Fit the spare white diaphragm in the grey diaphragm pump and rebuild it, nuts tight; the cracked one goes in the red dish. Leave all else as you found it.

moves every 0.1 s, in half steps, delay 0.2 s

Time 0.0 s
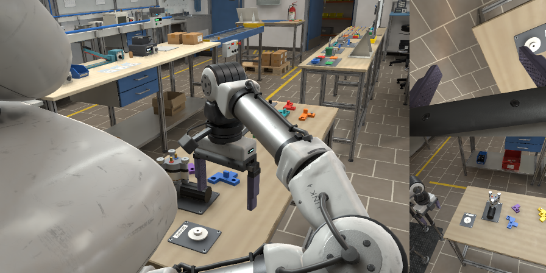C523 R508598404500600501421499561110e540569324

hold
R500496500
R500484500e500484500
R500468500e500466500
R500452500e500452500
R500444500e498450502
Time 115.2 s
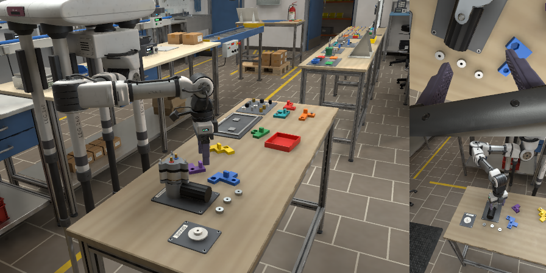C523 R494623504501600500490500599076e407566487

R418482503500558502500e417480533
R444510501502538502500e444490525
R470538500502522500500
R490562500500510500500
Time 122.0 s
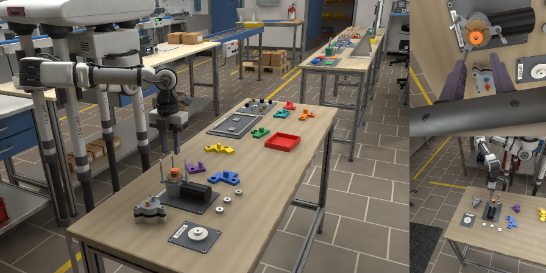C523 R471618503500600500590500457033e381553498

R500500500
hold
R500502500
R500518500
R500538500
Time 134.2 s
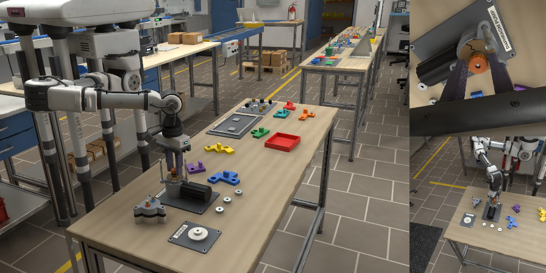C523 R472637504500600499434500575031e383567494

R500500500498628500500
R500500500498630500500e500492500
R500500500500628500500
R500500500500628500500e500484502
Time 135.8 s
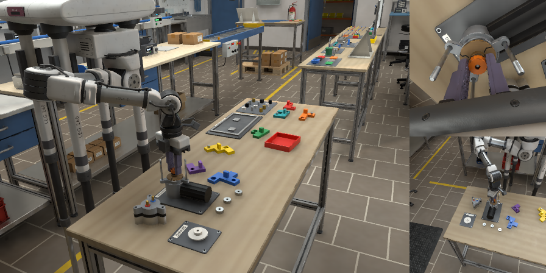C523 R472637505500600500572500431024e384559495

R500500500500500500496
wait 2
R500500500500450500500
R500500500502400500500e500510498
R500500500502374500500
R500500500502372500500
R502500500500372502500e502514496
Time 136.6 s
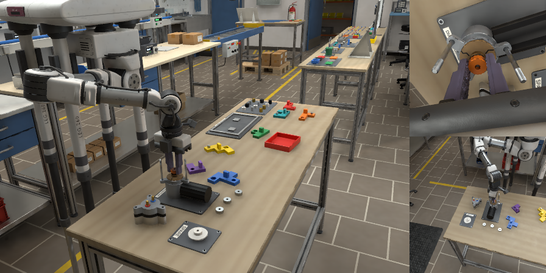C523 R472637505500600500591500458024e384560495

R502500500500372502500
R502500500502372500500e502508498
R502500500502372500500
R502500500502372500500e500504500
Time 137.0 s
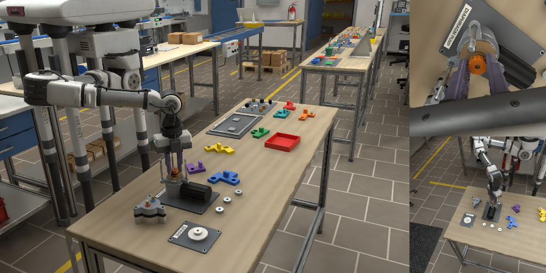C523 R472637505500600500589500545024e384563494

R502500500500372500500
R502500500500372500500
R502500500502370500500e500508498
R502500500502370500500
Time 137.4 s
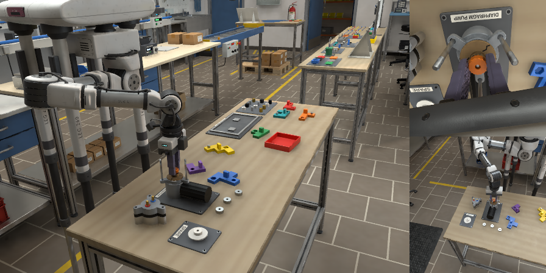C523 R472637505500600500521500598024e383565494

R502500500502372500500
R502498500502372500500e498504500
R502498500502372500500
R502498500500372500500
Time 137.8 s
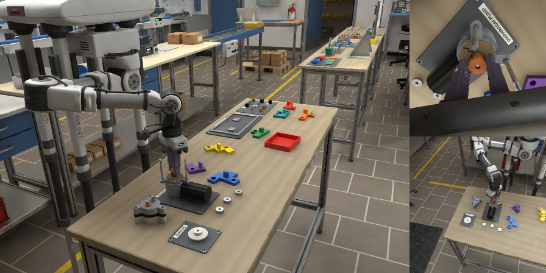C523 R472637504500600500436500577024e383567494

R502498500500372500500e500506500
R502498500502372500500
R502498500502372500500e498502500
R502498500502372500500
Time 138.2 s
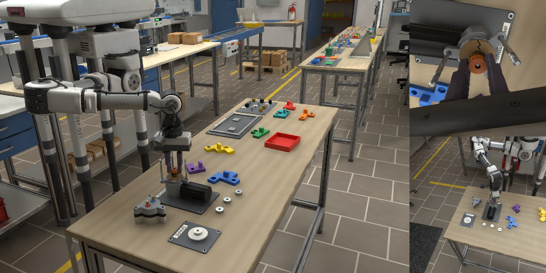C523 R472637505500600500400500498023e383568494

R502498500500372500500e500502500
R502498500502372500500
R502498500502380500510e498502500
R502498500502420500508
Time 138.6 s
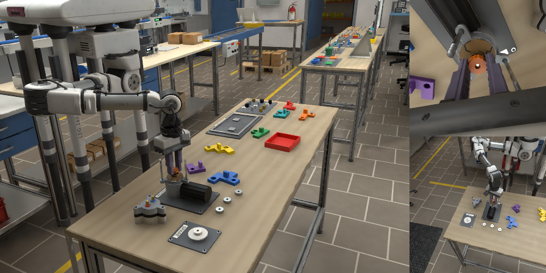C523 R472637505500600500439500421023e383570494

hold
R502500500500494498500
R500500500500508500500
R500500500500550500500
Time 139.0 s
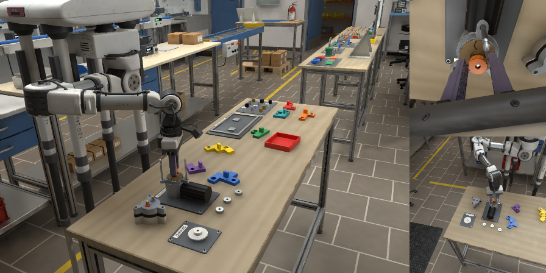C523 R472636505500600500492500400033e383570494

R500500500500596500500e500494500
R500502500498622500500
R500500500498628500500e500490500
R500500500498628500500
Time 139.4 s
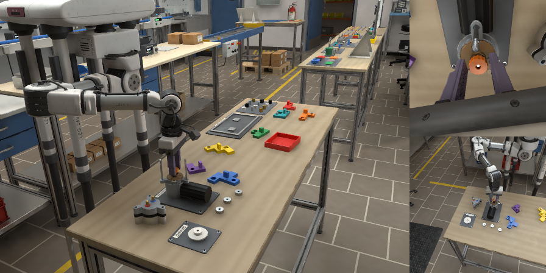C523 R472636504500600500461500408031e383570494

R500500500498628500500e500490500
R500500500498628498500
R500500500498628498500e500494500
R500498500500628500500e502490500
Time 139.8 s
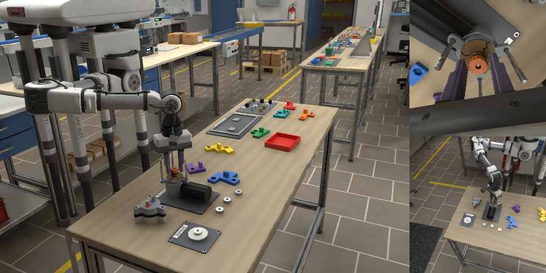C523 R472637504500600499401500484031e383568494

R500500500500628500500
R500502500500628500500e502494500
R500498500498628500500
R500500500498628500500e502488500
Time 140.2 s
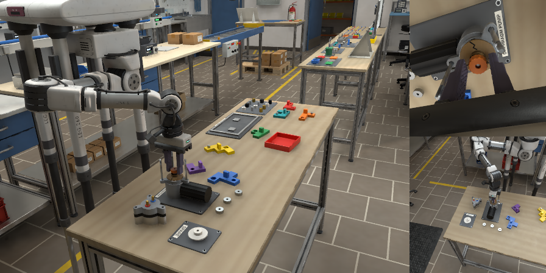C523 R472637505500600500419500559031e383567494

R500500502498628500500
R500500500500628500500e500488502
R500500500500628498500
R500500500498630500500e500488500
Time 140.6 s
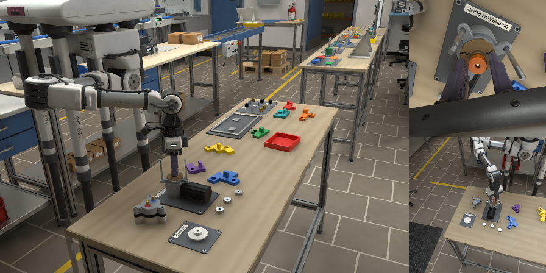C523 R472636505499600500507500600031e384565494

R500500500498628500500
R500500500500628500500e500484502
R500500500500628498500
R500498500498628500500
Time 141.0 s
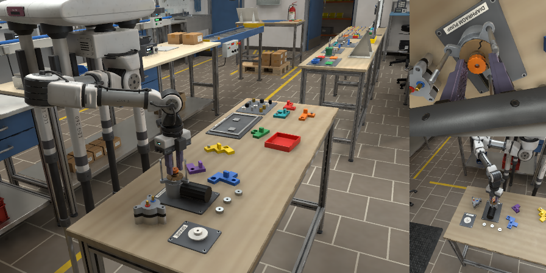C523 R472636505499600500576501565031e384563494

R500500500498628500500e500486502
R500500500498628500500
R500500500498620498489
R500500500500578498500
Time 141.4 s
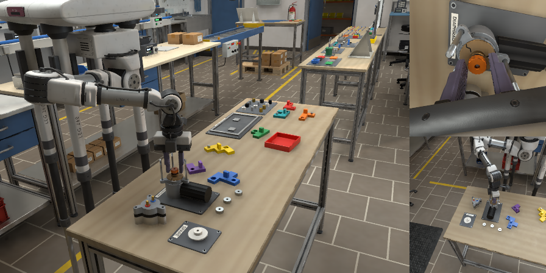C523 R472636504500600500596500471031e384560495

R500500500500532500500e500494500
hold
R502500500500500500500
hold
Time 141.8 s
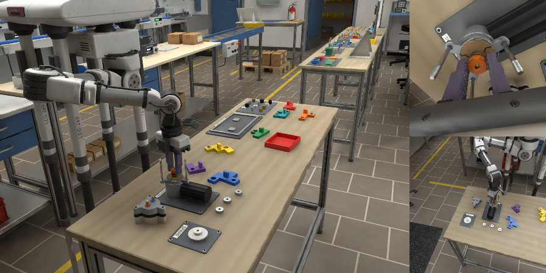C523 R472636505500600500573500431024e384560495

hold
hold
R500500500500450500500
R500500500500400500500e500512498
R500500500502374500500
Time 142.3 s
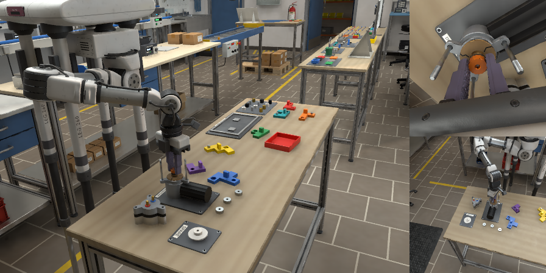C523 R472636505500600500574500433024e384560495

R502500500502372500500e500510498
R502500500502372500500
R502500500500372500500e502510498
R502500500500372500500
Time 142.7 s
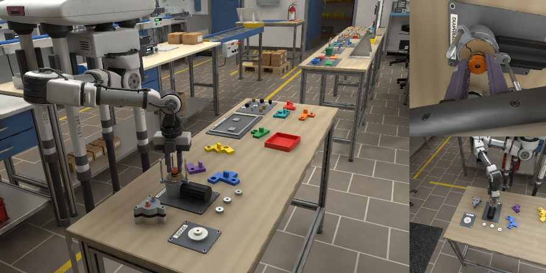C523 R472636505500600500600500501024e384562495

R502500500502372500500e502510498
R502500500502372500500
R502500500500372500500e502504500
R502500500500370500500
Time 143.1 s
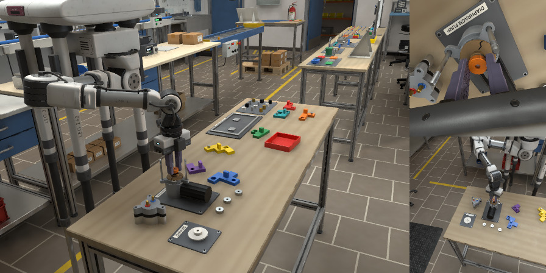C523 R472636505500600500561500579024e383564494

R502500500502370500500
R502500500502372500500e500512498
R502500500502372500500
R502500500500372500500e500502500
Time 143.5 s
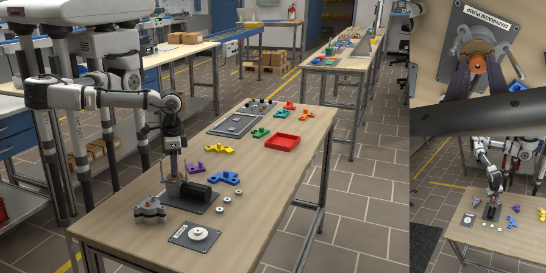C523 R472636504500600500476500597024e383566494

R502500500500372500500
R502500500502372500500
R502500500502372500500e500504500
R502500500502372500500
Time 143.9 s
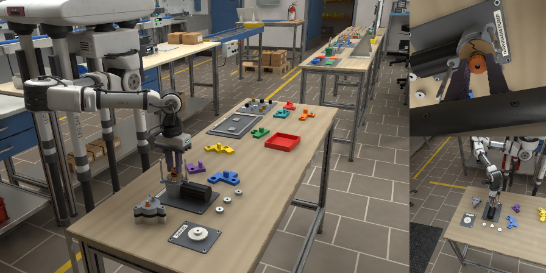C523 R472636504500600499405500531023e383568494

R502500500500372500500
R502500500500372500500e500506500
R502500500502372500500
R502500500502370500500e500502500
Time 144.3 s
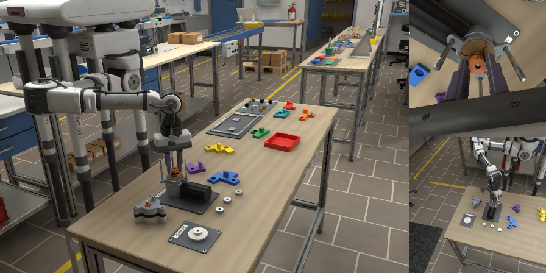C523 R472636504500600500416500445023e383569494

R502500500502378500510
R502500500500422500507
R502500500500468500500
hold
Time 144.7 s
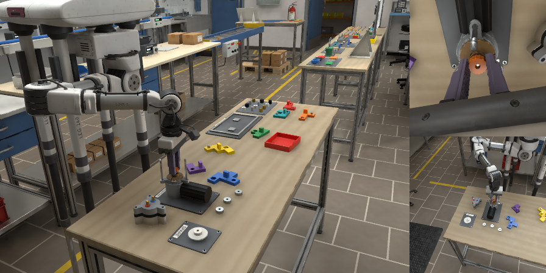C523 R472636504500600500478500402023e383570494

hold
hold
R498500500500510498500
R498500500500550498500
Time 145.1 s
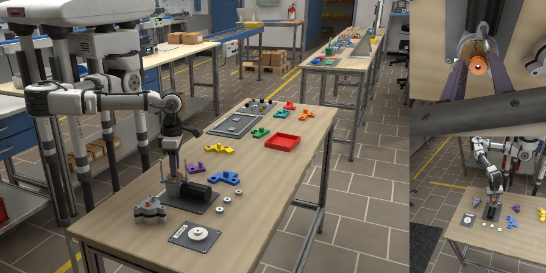C523 R473636504500600500493500400030e383571494

R500500500500596500500e500490500
R500500500500622500500
R500500500498628500500
R500502500498628500500e502492500
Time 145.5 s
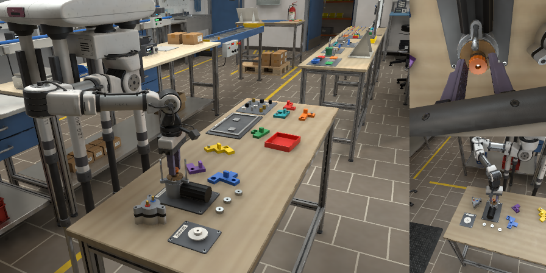C523 R472636504501600500461500408030e382570494

R500500500500628500500
R500500500500628500500
R500498500498628500500e502488500
R500500500498628500500
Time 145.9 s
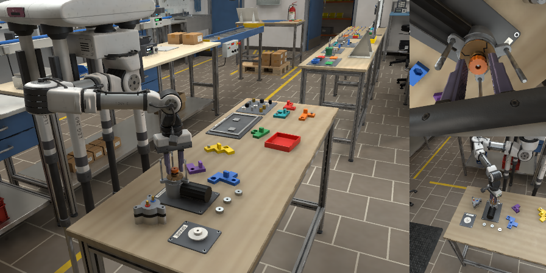C523 R472636504500600500404500473030e383569494

R500500500498628500500
R500500500500628500500e502490500
R500500500500628500500
R500500500498628500500
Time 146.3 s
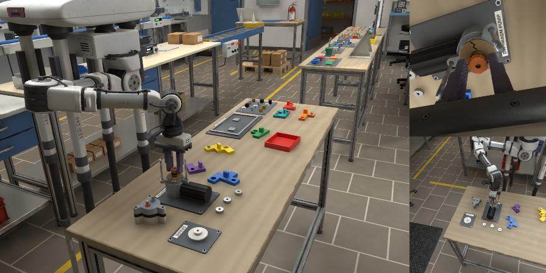C523 R472636505500600499419500559030e383567494

R500500502498628500500e502490500
R500500500498628500500
R500500500500628498500e500490502
R500500500500628498500
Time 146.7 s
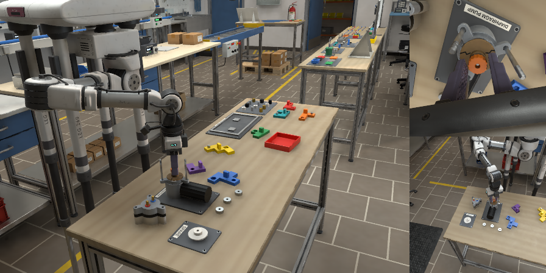C523 R472636505499600500496500600030e384565494

R500500500498628500500e500488500
R500500500498628500500e504484502
R500500500500628500500
R500500500500628498500e500488504
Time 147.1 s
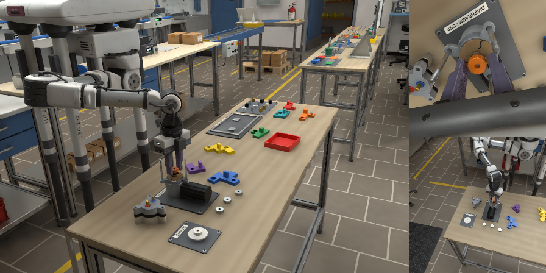C523 R472636504500600500576500566030e384564494

R500500500498628500500
R500500500498628500500e502484502
R500500500500620500489
R500500500500578500500
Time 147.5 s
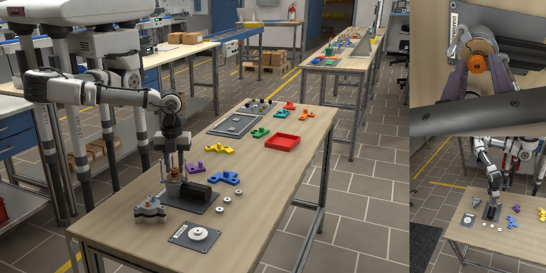C523 R472636504500600500598500482030e384561495

R500500500500532500500
hold
hold
hold
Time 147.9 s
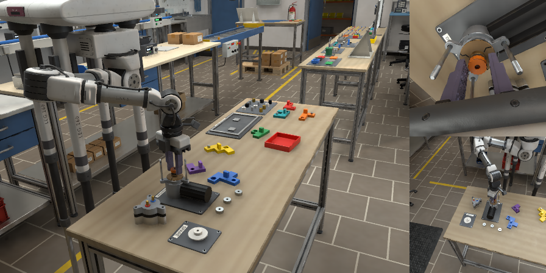C523 R472636505500600501573501431027e384559495

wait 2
R500500500500452500500e500500500
R500500500500402500500
R500500500500376500500e498510498
R500500500502376500500
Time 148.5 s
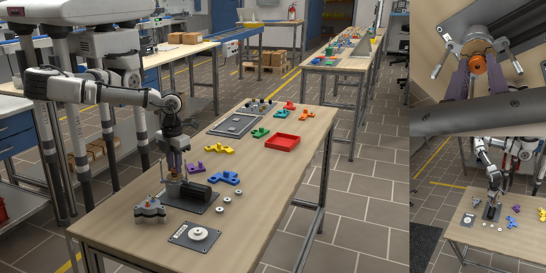C523 R472636505500600501580501439024e384559495

R502500500502376500500e498510498
R502500500502374500500
R502500498502374500500e500510498
R502500498502374500500
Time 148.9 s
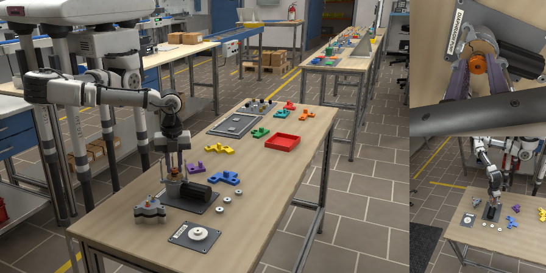C523 R472636505500600500598500521024e384562494

R502500500502374500500e500508498
R502500500500374500500
R502500500502374500500
R502500500502374500500e498508500
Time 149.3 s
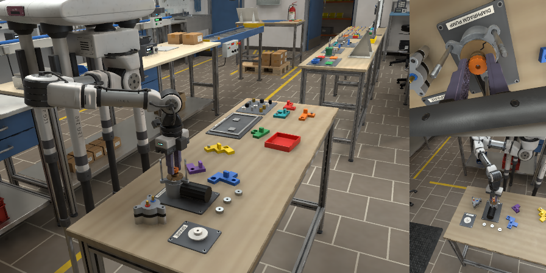C523 R472636505499600500545500589024e384564494

R502500500502374500500
R502500500502374500500
R502500500502374500500e498506500
R502500500502374500500
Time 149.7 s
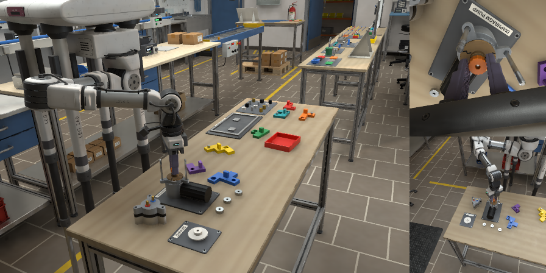C523 R472636504499600499460500592024e383566494

R502500502502374500500
R502500502502374500500e500506500
R502500502502374500500
R502500502502374500500
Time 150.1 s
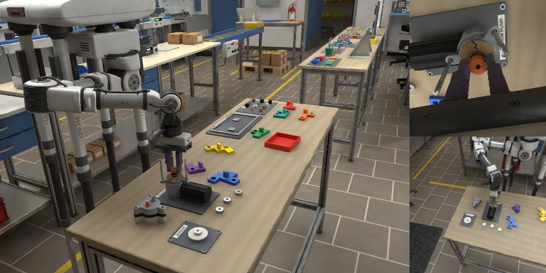C523 R472636504500600499404500527024e383568494

R500500500500374500500e500506500
R500500500500374500500
R500500502502374500500
R500500502502382502500e500508498
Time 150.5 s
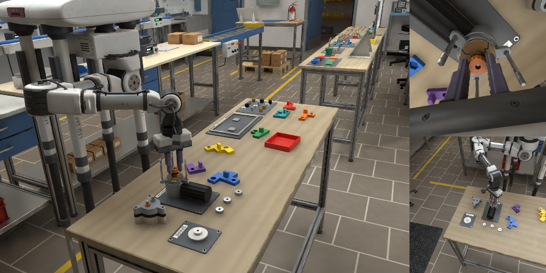C523 R472636504500600500418500443024e383570494

R500498500502424500500
R500494500500468500500
hold
hold
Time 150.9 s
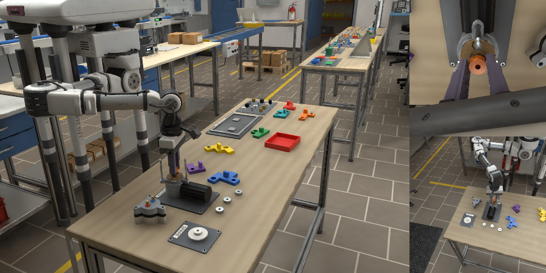C523 R472636505500600500481500402024e382571494

hold
R500484500
R500466500
R500444500e498470504
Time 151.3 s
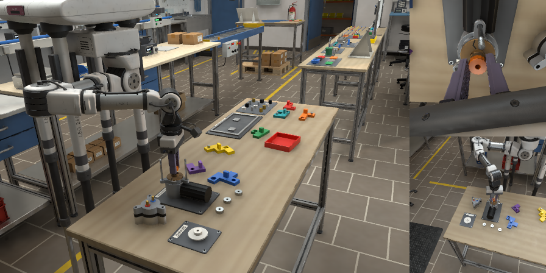C523 R472635505500600500482500402024e382570494

R500432500e498462506
R500426500500502500500e500458508
R504432506500504500500
R518454522500512500500
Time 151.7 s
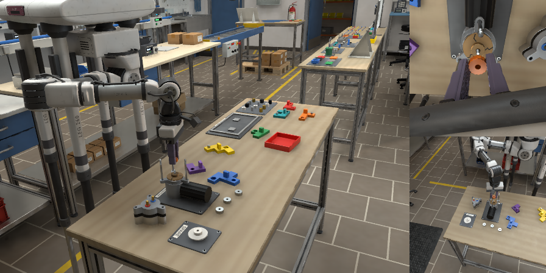C523 R472625505500600500482500402024e382565495

R535480541500518500500
R555508565500530500500e570474477
R567528581500542500500e594476472
R573544591500552500500e614484472
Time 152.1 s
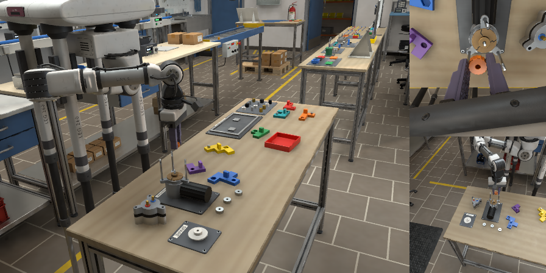C523 R476615509500600500475500403024e386559494

R575554591500558498500e626494478
R573562589500562498500e630500484
R571568589500564498500e634508492
R569574585500564498500e634522500
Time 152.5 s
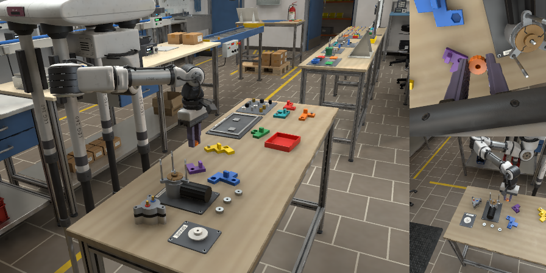C523 R490623526500600500444500417024e408556489

R567578581500562498500e628532506
R559584573500554498500
R549586561500546498500
R533578541500536500500
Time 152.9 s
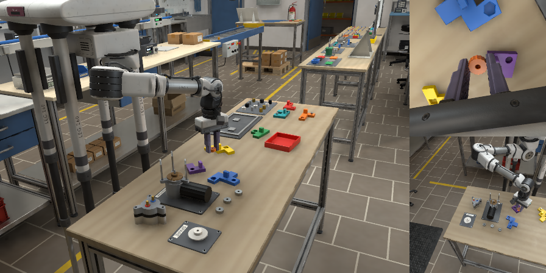C523 R504638544500600500414500449024e436559488

R520562526500524500500e546536511
R508544510500512498500
R502528504500506498510
R500514498500502500509
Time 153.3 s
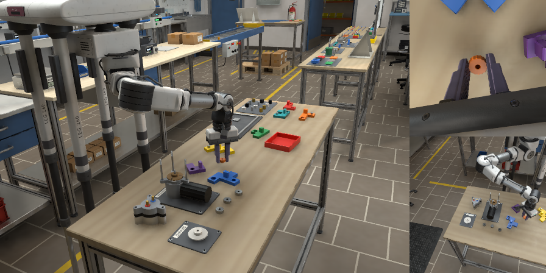C523 R512654553500600500404500473024e452569491

hold
hold
R500500500
hold
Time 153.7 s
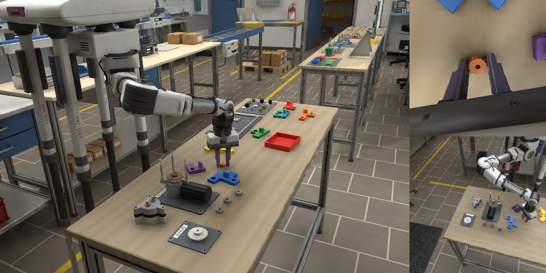C523 R512658553500600500403500475033e453571491

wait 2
R500482500
R498460498
R492436490
R484422480e460450493
